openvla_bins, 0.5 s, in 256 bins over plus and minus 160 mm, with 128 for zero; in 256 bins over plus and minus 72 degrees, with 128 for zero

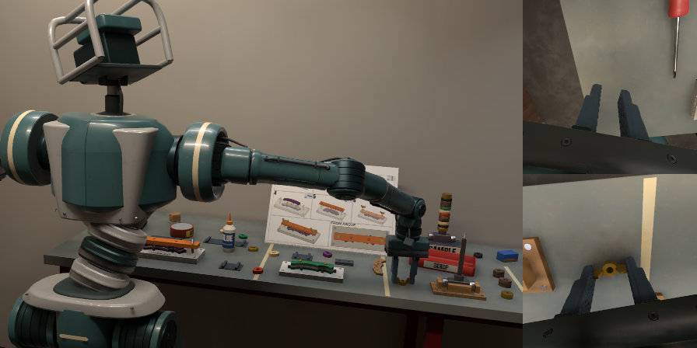R 396 294 1455, -5 98 22, -100 -5 2, 39. L -549 110 1689, -4 98 21, 86 14 -49, 22. Base. Camera 1388, 5 -98 -21

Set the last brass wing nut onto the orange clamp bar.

111 97 125 128 119 126 66 128 128 128 128 128 128 52 128 128 128
